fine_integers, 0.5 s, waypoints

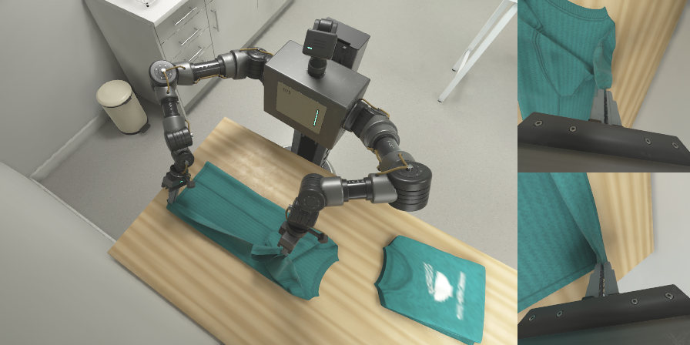R 681 -231 840, 62 5 -78, 78 2 62, 4. L 595 265 961, 36 3 -93, 93 4 37, 2. Base. Camera 812 330 1937, -36 -29 -89, -61 80 -1
68082,-23142,83977,18121,18825,6859,402,59495,26532,96147,19855,20694,4101,232,0,0,0

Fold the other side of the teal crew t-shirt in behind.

66870,-23195,83171,17452,18127,7782,0,54538,26372,92609,19141,19991,5207,452,-3,0,5
